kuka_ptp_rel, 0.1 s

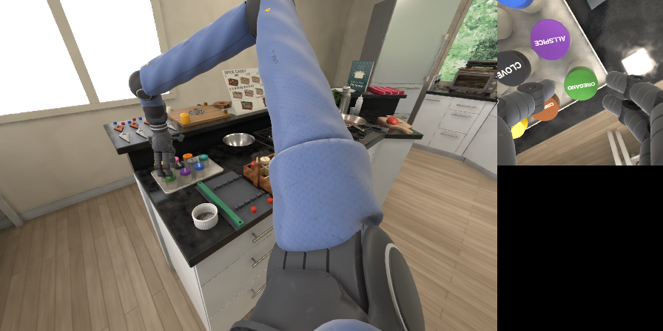R joints -38 137 22 99 -58 31 8, 758 -509 94, 0 0 -100, -57 82 0, 57, tips 0 -41 176, 15 39 178, -15 39 178. Torso joints 624. Base. Head -59 31. Camera 103 -85 542, 44 -73 -52, -86 -52 0

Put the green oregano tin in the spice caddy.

PTP_REL {A1 -0.22, A2 0.04, A3 0.01, A4 -0.05, A5 0.19, A6 -0.11, A7 0.08}
GRIP(57.4)
